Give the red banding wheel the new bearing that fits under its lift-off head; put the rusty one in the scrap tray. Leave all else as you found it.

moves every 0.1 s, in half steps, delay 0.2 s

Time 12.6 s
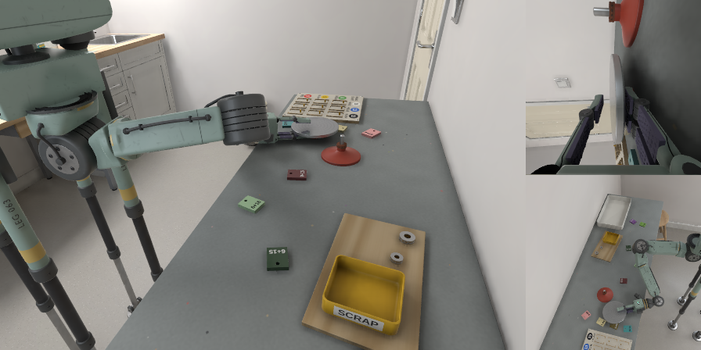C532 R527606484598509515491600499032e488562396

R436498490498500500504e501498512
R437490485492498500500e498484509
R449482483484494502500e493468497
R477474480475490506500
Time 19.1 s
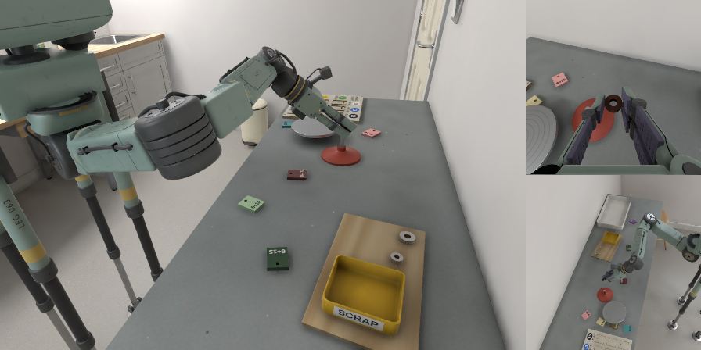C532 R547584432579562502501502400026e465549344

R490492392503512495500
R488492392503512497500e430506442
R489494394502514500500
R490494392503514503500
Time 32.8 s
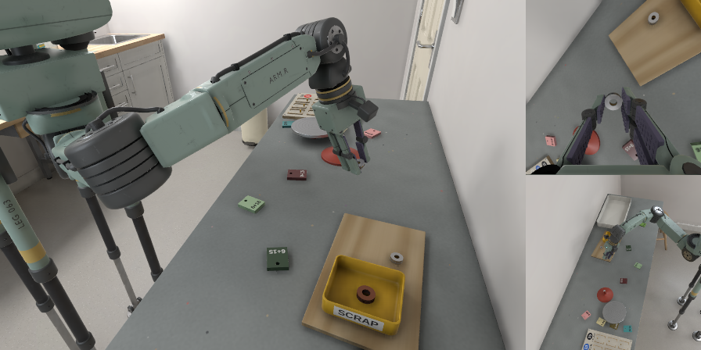C532 R546583401543590503421539452026e456547337

R514502612502508510500e566482586
R512506610503508522500e572488601
R511510604501508531500e572498613
R510512592500506535500e562502615
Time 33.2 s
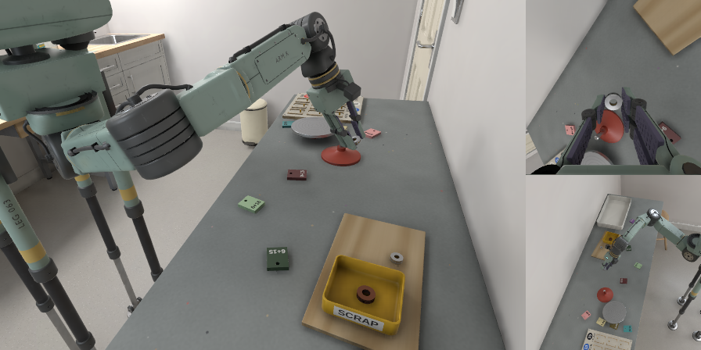C532 R549583425539592502417536458026e469544354

R508514584500506537500e555508621
R506514585500506537500e546510625
R504518575499506533500
R505520560500504527500
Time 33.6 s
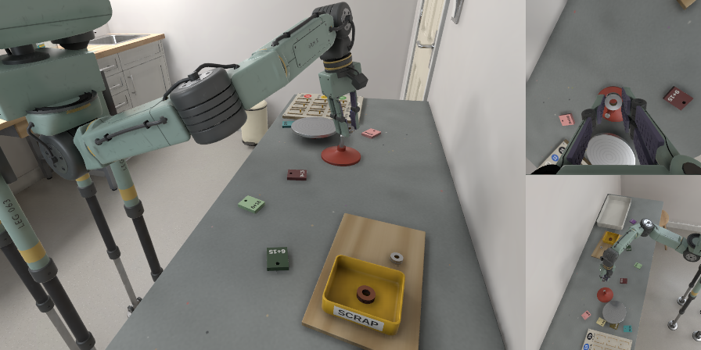C532 R550586443514599501408513462026e481545379

R504526536500502516500
R503526514499502506500
R500516502
hold
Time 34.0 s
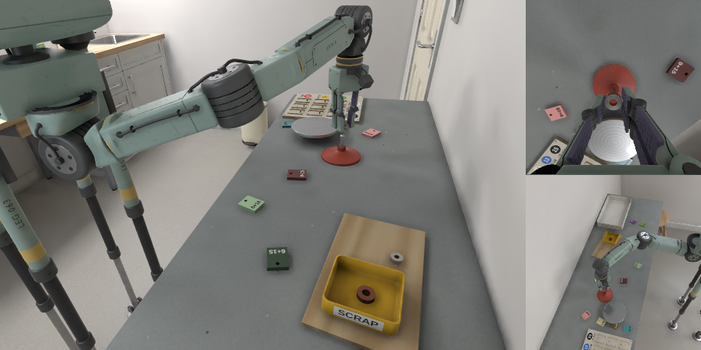C532 R551590452500600500407500464026e485549393

hold
hold
R499504494
R498508492
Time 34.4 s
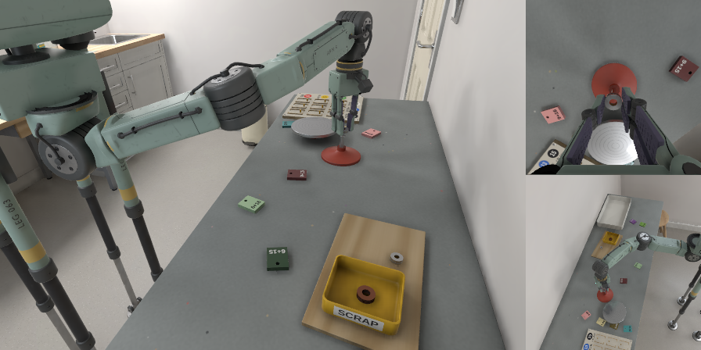C532 R551591452500600500407500464026e485550393

R499512494
R500514498
R500520500
R500526500
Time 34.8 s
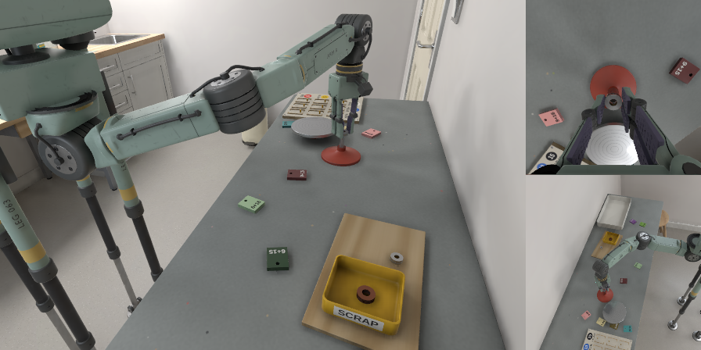C532 R551594451500600500407500464026e485551391

R502540498
R502540498e502514491
R502532498
R500520498500500500500
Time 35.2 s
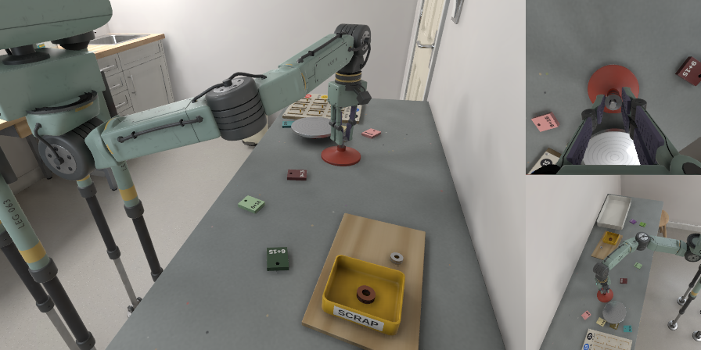C532 R551601451500600500407500464026e486554390

R500510498
hold
hold
R502504498498500500519
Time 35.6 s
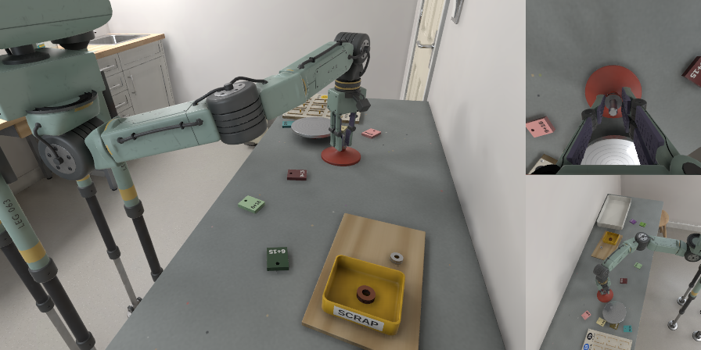C532 R551602451500600500407500464026e486555389

hold
R500500500500500500500
R498498500
hold
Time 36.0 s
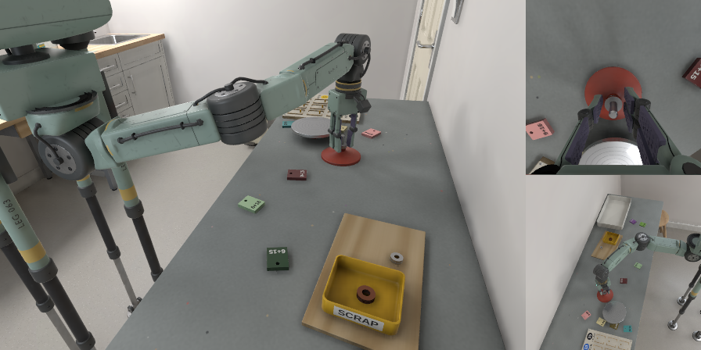C532 R551603451500600500407500464045e486555389

hold
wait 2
R500490500
R500476500
R500452502
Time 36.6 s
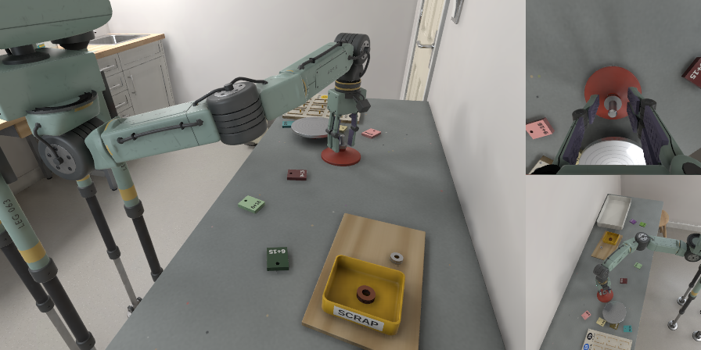C532 R551602451500600500407500464045e486555389

R497436503501500496500
R482444512503502485500e487462476
R466464522506504472500
R457482530507504466500
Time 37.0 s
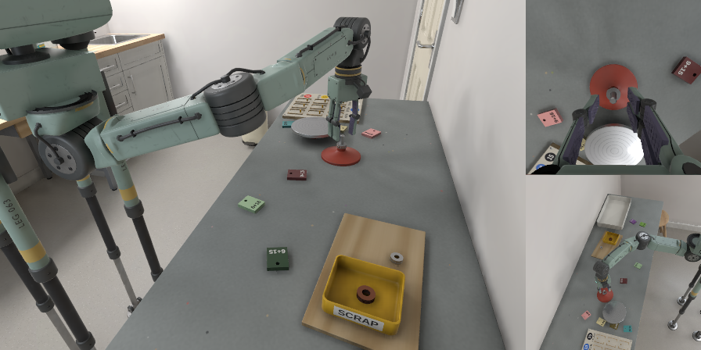C532 R549591452507600501407507465045e485550388

R454492531508506463500
R454498533508506463500
R454498531508504463500
R454498531509504465500e491504467
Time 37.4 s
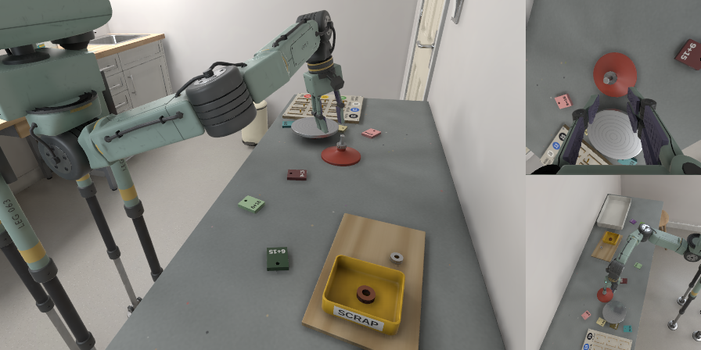C532 R539589459533594506411533470045e480545376

R452496533511504465500e492504475
R454496533511504465500e495500485
R456496530508504463497e499502494
R454498531510504463497e503504503
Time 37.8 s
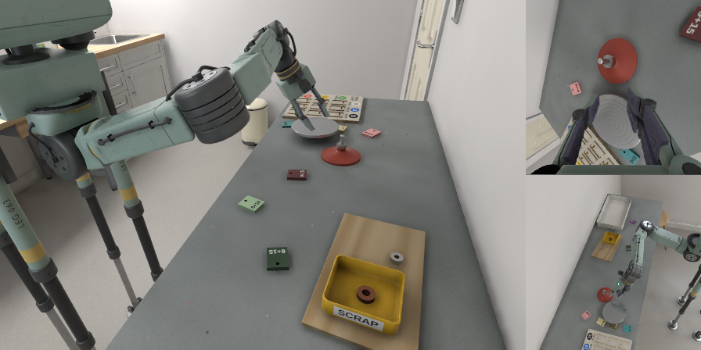C532 R530588465557582510422557475045e478545370

R454498533511504465500e508512510
R454496533511504465500
R456496530511504465500
R454496531510504463500
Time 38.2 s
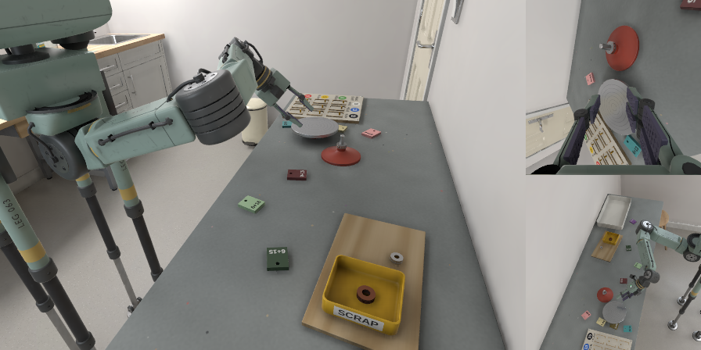C532 R521588471574566513436575481042e479546372

R454496531510502463500
R454500531510502463497
R457506528510504463500e512494573
R466526524510504463500e515506579
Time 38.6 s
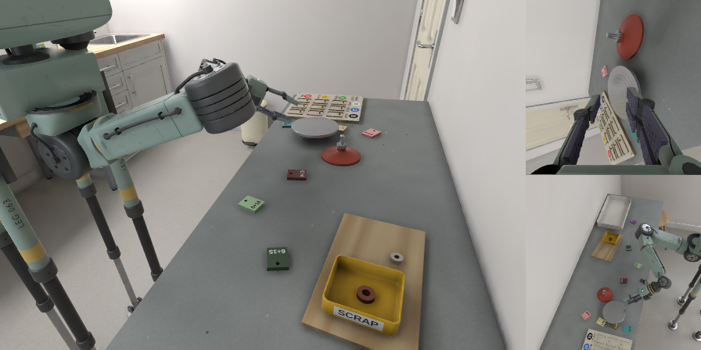C532 R512587477589543516459590489042e482544382

R475548518511504465500e518524580
R484566510510504469500e519542576
R491570506507504474500e517546568
R498552502504502483500
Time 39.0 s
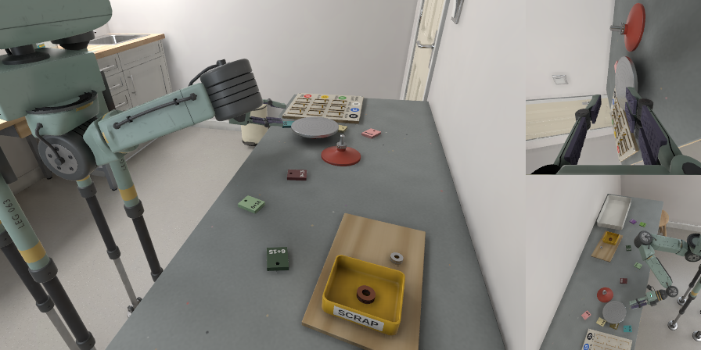C532 R506596481597518516482598497039e485549398

R500536500502500489500
R500518498
hold
R500500500500502500500
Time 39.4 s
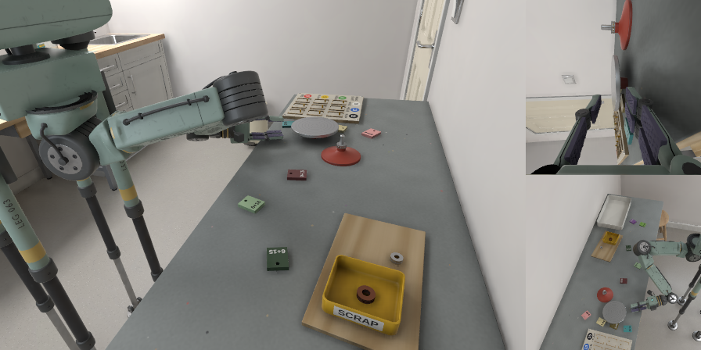C532 R506604481598509516492600499039e487555404

hold
R500500500500500500500
R502500500
R509500502
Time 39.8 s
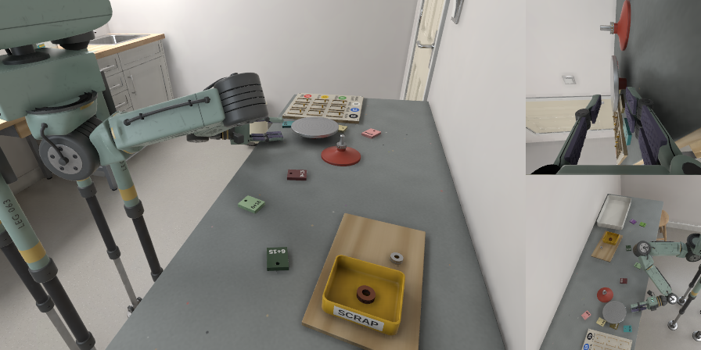C532 R506604481598509515492600499039e487555405

R519502502
R536504504
R548508506500500500496
R557506508
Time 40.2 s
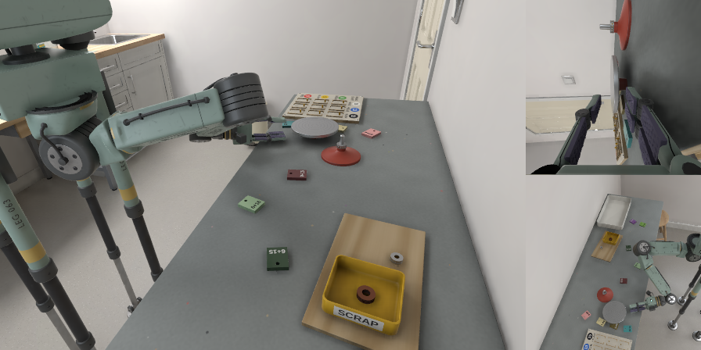C532 R511605482599508515492600499039e487555403

R555504508500500500493e499494488
R551500507e498490490
R547500508e498492492
R538500506
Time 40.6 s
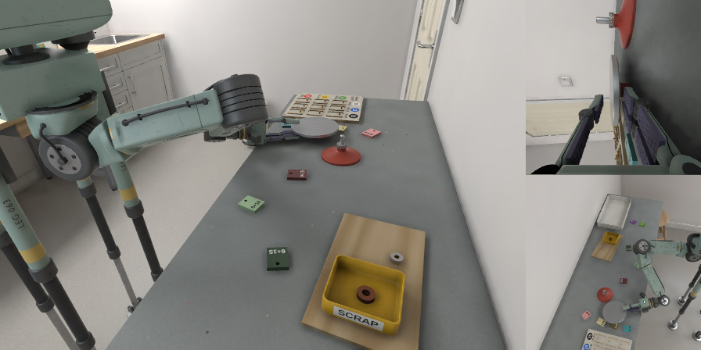C532 R522605484599508515492600499031e487554401

R525500503
R511500502
R504500501
R500500500
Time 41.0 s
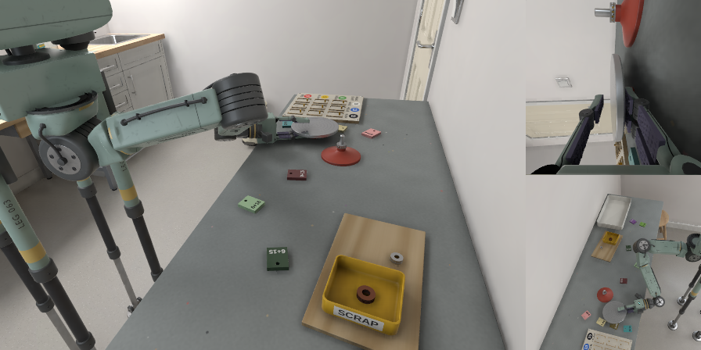C532 R527605484599508515492600499031e487554400

R500500500500500500468
hold
R500500500
hold
hold
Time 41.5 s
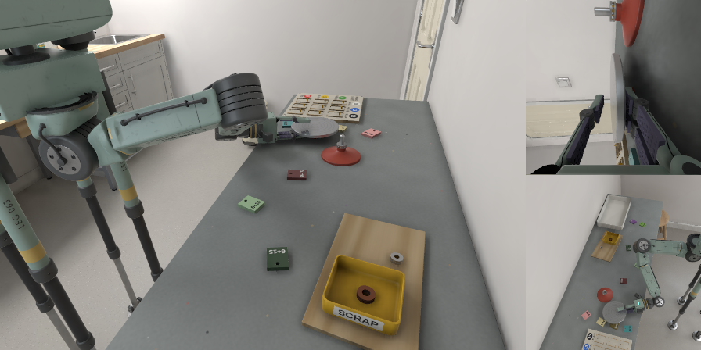C532 R527605484599508515492600499025e487554400

hold
hold
hold
hold
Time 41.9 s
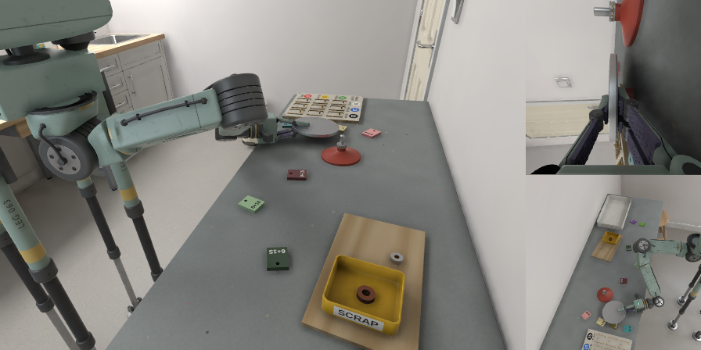C532 R527605484599508515492600499010e487554400

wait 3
R498498500
hold
R498496500
hold
hold
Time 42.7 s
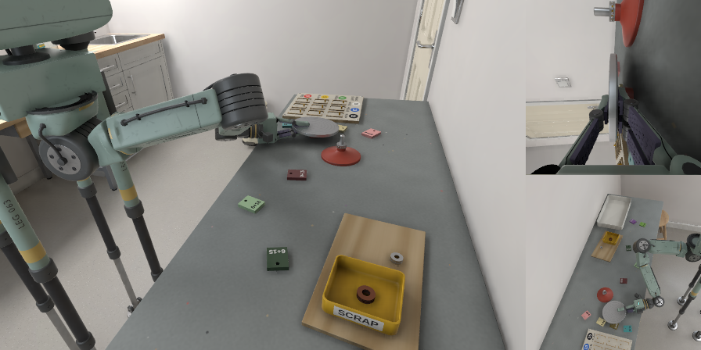C532 R527605484599509515491600499009e487554400

R500488500
R500474500
R500452498
R501434496e488456482
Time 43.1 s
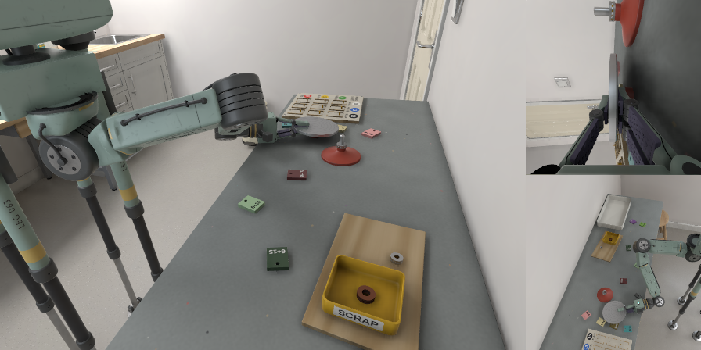C532 R527604484598509515491600499009e486553399

R506420482501502496500e488464464
R514422462501506494500e490484447
R527446435500510492500e492498434
R536468414502514489500e493516424
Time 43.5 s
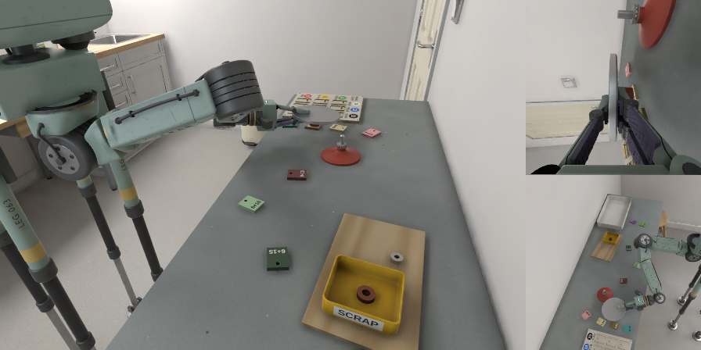C532 R528589481599509513492600499009e484547392

R540486403501516487500e492520426
R540492401501516487500e487510431
R534496413500514490500e484498446
R526502431500510492500e487500460
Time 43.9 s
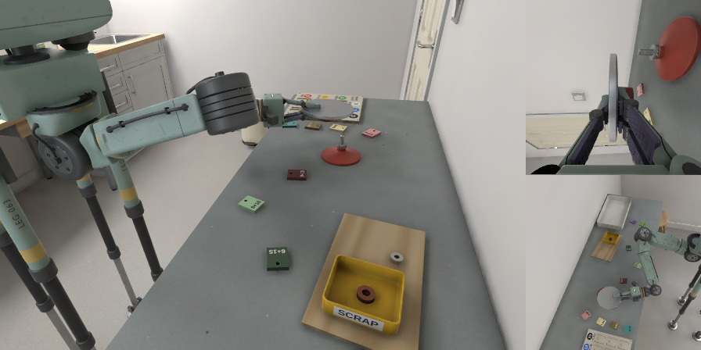C532 R536585462600502503498600500009e482549377

R517510455501508494500e494504475
R507514478e501508494
R501510496
hold
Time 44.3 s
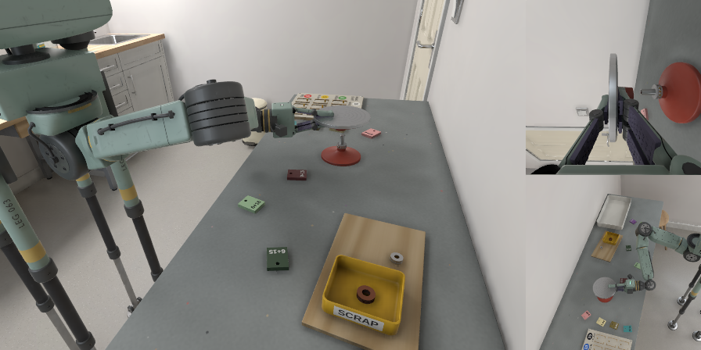C532 R540586452600498498502600500009e480550371

hold
R500498500
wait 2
R502502500
R504506499
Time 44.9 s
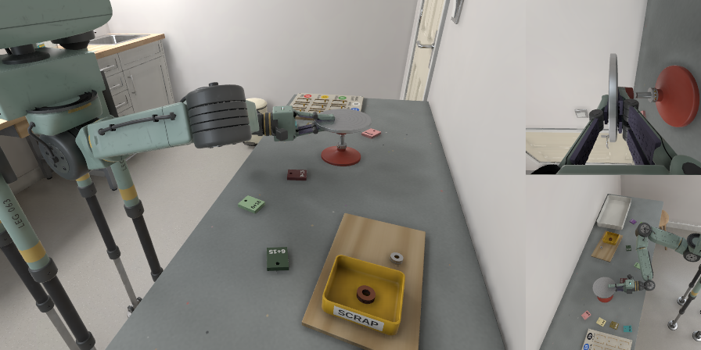C532 R540588451600499498501600500009e480550371

R504510499
R502512500
R500516500
R500520500
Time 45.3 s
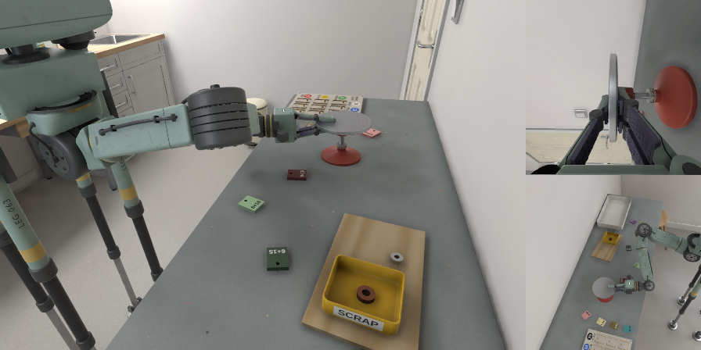C532 R540590451600498498502600500009e481552371

R498524500
R498524500
R500518500500500498500
R500512500e503506505
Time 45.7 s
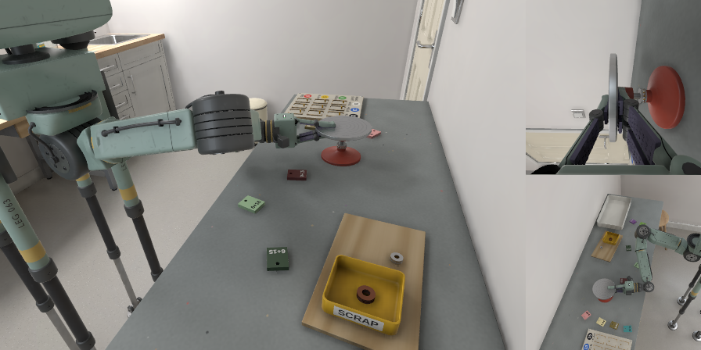C532 R540594451600498498502600500009e482555372

Re501500506
R498502500
hold
hold
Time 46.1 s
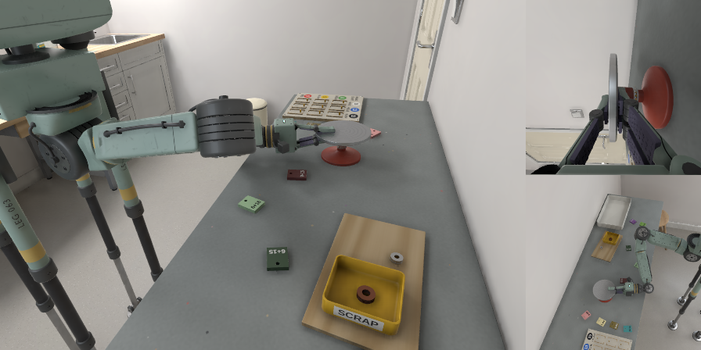C532 R540597451600497497503600500009e482556373

R500502500500500500520
hold
hold
hold
hold
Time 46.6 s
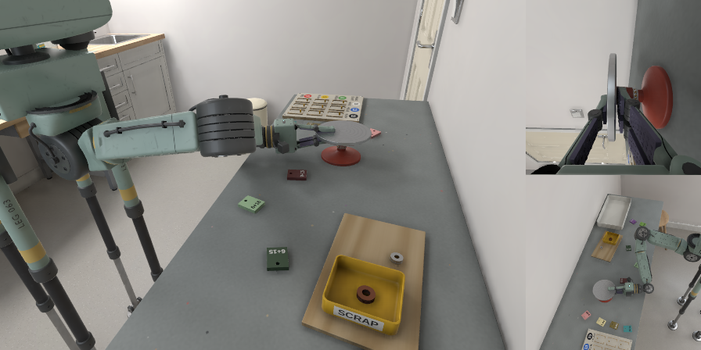C532 R540597451600498498502600500019e483556373

hold
R494500499
R485500499
R469500501500500500507
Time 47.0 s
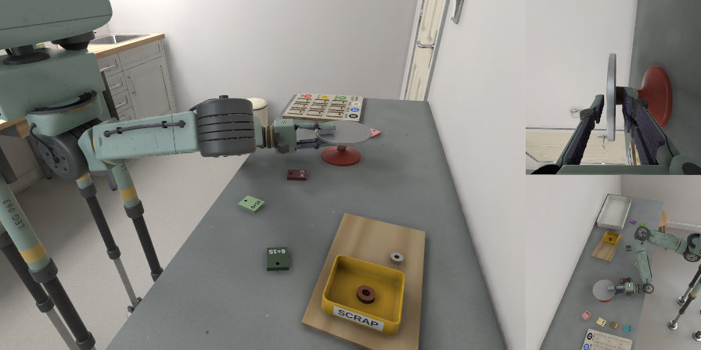C532 R540597451600498498502600500030e483556373

R451500501
R437498502500500502516e502496510
R429490501499500506500
R443476502501500514517
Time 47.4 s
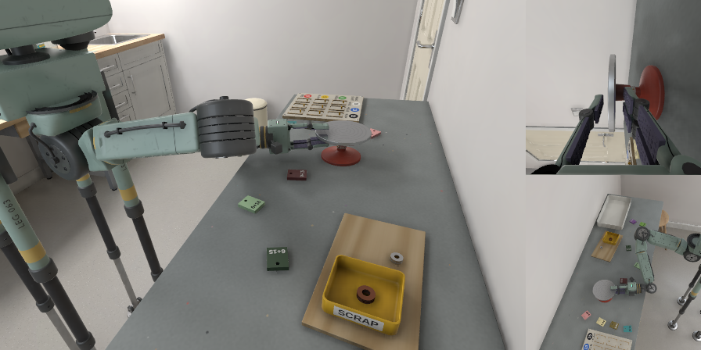C532 R531597451600498498502600500042e483556374

R467458501502502526500
R490444500501502533524
R496440501500500535500e475464461
R496446501501498533517e477468468
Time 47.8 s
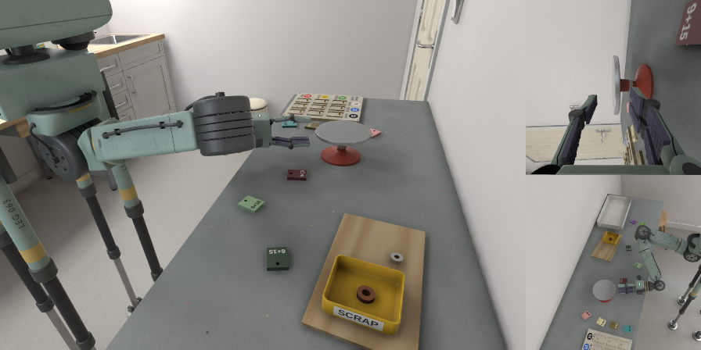C532 R523591452599511497489599501060e480552369

R496452501500500529500
R498464498501500522506
R498478500501500514500
R500488500
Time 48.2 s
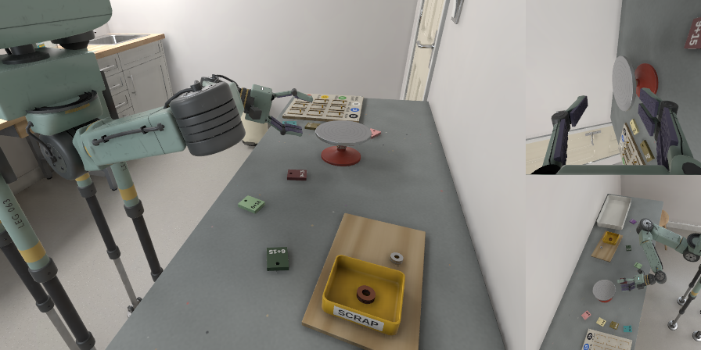C532 R522579452594535498465594501084e477547364

R500494500500500502500
hold
hold
hold
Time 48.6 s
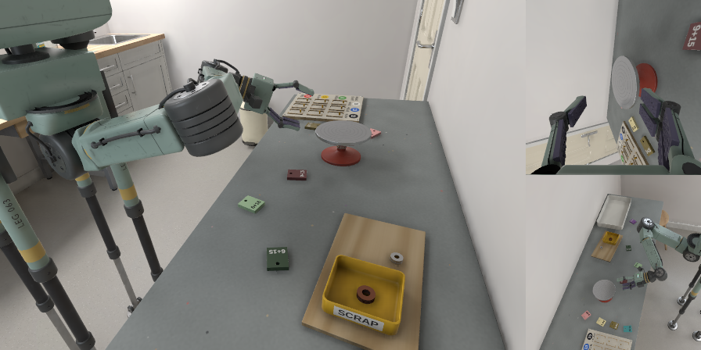C532 R522578452593538498462593501085e476547363

hold
hold
R500502500
hold
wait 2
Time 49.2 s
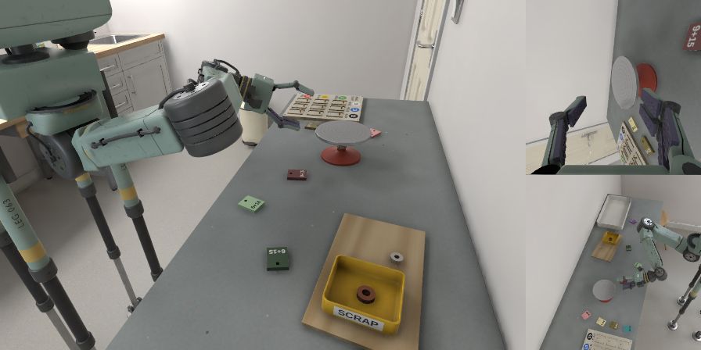C532 R522578452593537498463593501085e476547363

hold
hold
hold
hold
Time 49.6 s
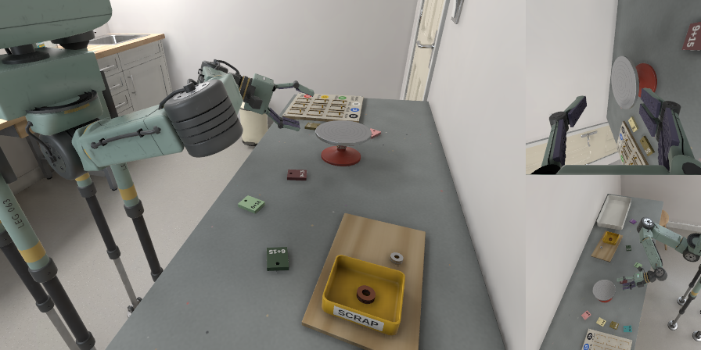C532 R522578452593537498463593501085e476547364

hold
hold
hold
hold
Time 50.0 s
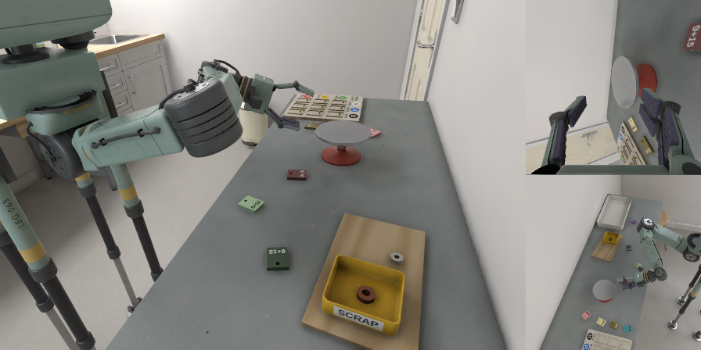C532 R522578452593537498463593501085e476547364

done
